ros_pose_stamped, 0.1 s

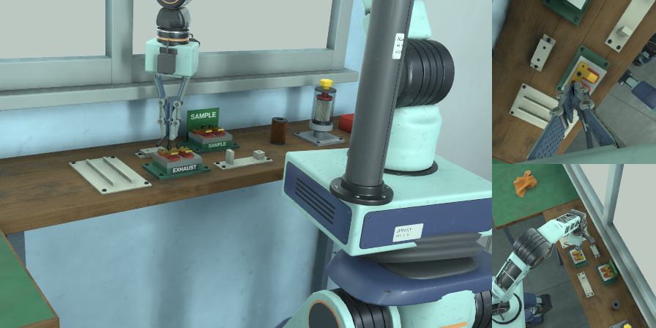R 417 269 89, 2 -1 -100, -53 -85 0, 4. Camera -705 610 454, 85 -40 -35, -39 -92 8
pose: {position: {x: 0.4169, y: 0.2691, z: 0.0889}, orientation: {x: 0.962, y: -0.274, z: 0.009, w: 0.000}}
gripper: {position: 0.0040}

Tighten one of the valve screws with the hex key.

pose: {position: {x: 0.4186, y: 0.2703, z: 0.0879}, orientation: {x: 0.858, y: -0.513, z: 0.009, w: 0.003}}
gripper: {position: 0.0000}
